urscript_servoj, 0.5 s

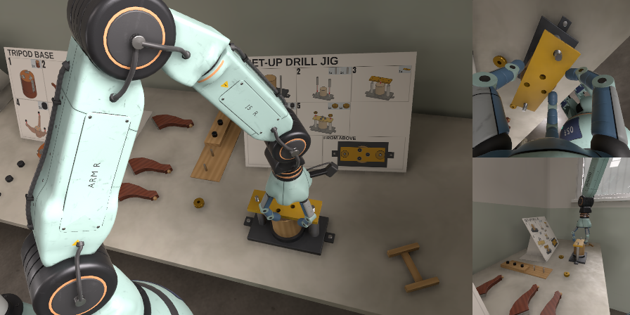R joints 39 25 124 15 27 128, 291 -250 116, 1 2 -100, -100 0 -1, 65, tips 0 -55 146, 27 19 145, -27 19 145. Torso joints 268. Base. Camera -183 -424 904, 57 33 -75, 31 -93 -17
servoj([0.6863, 0.4294, 2.1581, 0.2575, 0.4652, 2.2258])
rq_move(139)
set_thumb([0.000, -0.055, 0.146])
set_index([0.027, 0.019, 0.145])
set_middle([-0.027, 0.019, 0.145])
set_torso([0.268])
set_base([0.000, 0.000, 0.0000])

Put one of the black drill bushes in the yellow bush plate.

servoj([0.6957, 0.3442, 2.1512, 0.2221, 0.5558, 2.2588])
rq_move(89)
set_thumb([0.000, -0.054, 0.146])
set_index([0.048, 0.027, 0.146])
set_middle([-0.047, 0.027, 0.147])
